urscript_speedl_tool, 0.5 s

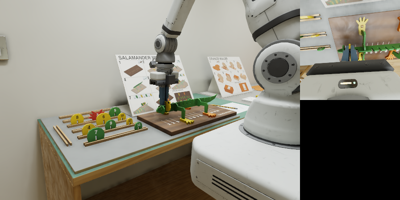R 59 196 766, 0 100 0, 80 0 60, 4. Base. Camera 293, 1 24 97, 100 -2 0

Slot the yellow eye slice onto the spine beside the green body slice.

speedl(in_tool([0.000, 0.000, 0.018, 0.00, 0.00, 0.00]), a=5)
rq_move(255)
set_base([0.000, 0.000, 0.000])
